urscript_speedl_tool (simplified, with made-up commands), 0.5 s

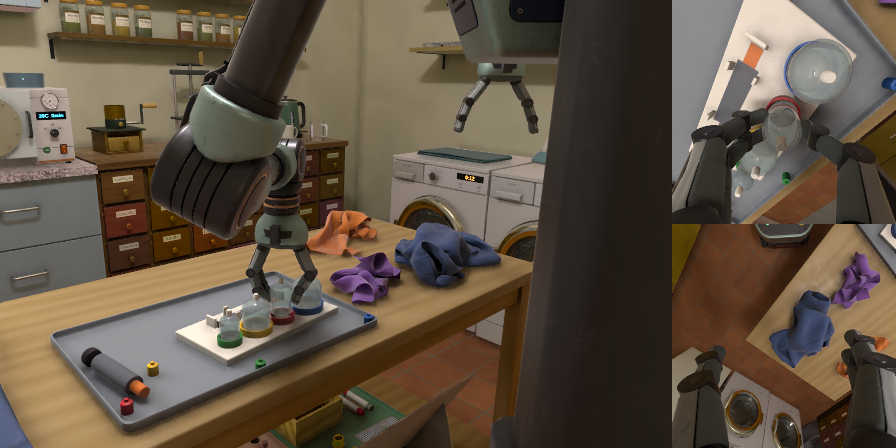R 326 88 1085, 0 100 0, -100 0 8, 126, tips 0 -75 146, 12 74 147, -12 74 147. L -87 363 847, 0 100 0, 98 0 -20, 31, tips 0 24 145, 12 -25 146, -12 -24 146. Base. Camera 429, 0 27 96, 100 -2 0

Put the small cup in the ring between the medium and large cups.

right: speedl(in_tool([0.000, 0.000, 0.000, 0.00, 0.00, 0.00]), a=5)
right: rq_move(0)
right: set_thumb([0.000, 0.000, 0.000])
right: set_index([0.000, 0.000, 0.000])
right: set_middle([0.000, 0.000, 0.000])
left: speedl(in_tool([0.001, 0.000, 0.024, 0.00, 0.00, 0.00]), a=5)
left: rq_move(222)
left: set_thumb([0.000, 0.000, 0.000])
left: set_index([0.000, 0.000, 0.000])
left: set_middle([0.000, 0.000, 0.000])
set_base([0.000, 0.000, 0.000])
